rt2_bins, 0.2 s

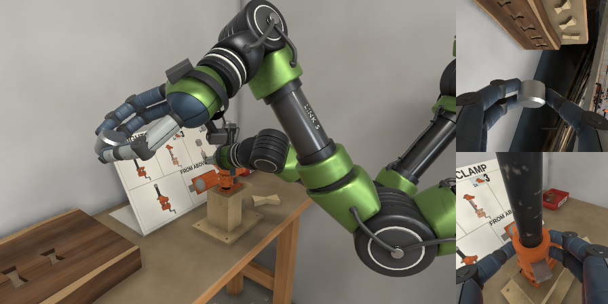R 691 -234 219, 19 -88 -44, -98 -21 1, 36, tips 0 -27 144, 12 27 146, -12 27 145. L 786 224 415, 85 21 -49, -36 90 -24, 26, tips 0 22 145, 12 -22 146, -12 -20 145. Base. Camera 611 558 528, 9 -94 -33, -100 -10 1

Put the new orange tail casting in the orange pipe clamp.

0 128 128 126 128 128 128 211 128 128 128 128 128 128 128 128 128 128 128 128 128 128 128 233 128 128 128 128 128 128 128 128 128 128 128 128
